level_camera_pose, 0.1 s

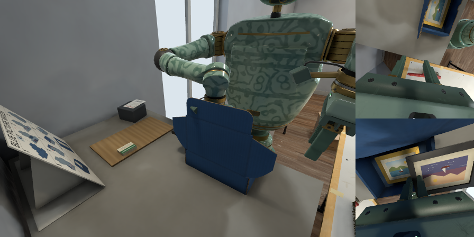R 110 359 530, 0 100 1, -77 -1 64, 13. L 268 234 286, -13 99 11, 64 -1 77, 45. Base. Camera 474, -3 48 88, 100 5 0
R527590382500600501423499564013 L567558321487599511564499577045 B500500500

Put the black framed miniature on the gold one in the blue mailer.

R537590374500600500423500564000 L567558322
